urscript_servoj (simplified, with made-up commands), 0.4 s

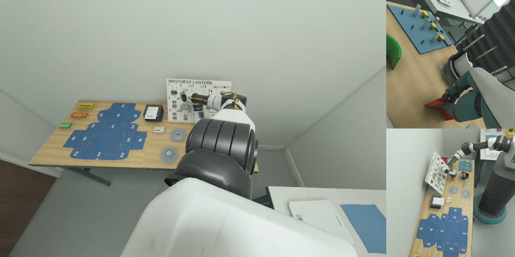R joints -12 61 67 90 -103 -157, 149 -562 851, 4 12 -99, -66 75 7, 0, tips 15 38 124, 24 51 126, 6 52 125, -10 40 63, -21 40 57. Torso joints 460. Base. Head -69 54. Camera 16 -75 1553, 22 -54 -81, -93 -37 0
servoj([-0.2096, 1.0639, 1.1671, 1.5624, -1.7926, -2.7420])
rq_move(255)
set_thumb([0.015, 0.038, 0.124])
set_index([0.024, 0.051, 0.126])
set_middle([0.006, 0.052, 0.125])
set_ring([-0.010, 0.040, 0.063])
set_little([-0.021, 0.040, 0.057])
set_torso([0.460])
set_base([0.000, 0.000, 0.0000])
set_head([-1.1960, 0.9404])

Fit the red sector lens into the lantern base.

servoj([-0.2554, 1.1116, 1.2137, 1.6270, -1.7721, -2.7168])
set_thumb([0.016, 0.052, 0.119])
set_index([0.022, 0.043, 0.123])
set_middle([0.006, 0.047, 0.122])
set_ring([-0.010, 0.040, 0.059])
set_little([-0.021, 0.040, 0.054])
set_base([0.000, 0.000, 0.0001])
set_head([-1.1948, 0.9396])
